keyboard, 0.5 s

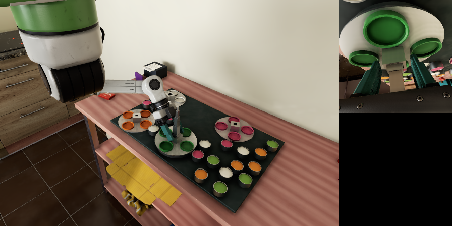R 40 614 685, 44 80 -41, 68 0 73, 56. Base. Camera 684, 1 59 80, 100 -2 0

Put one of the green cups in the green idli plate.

> d1 r71 w3 i5 e2 j5
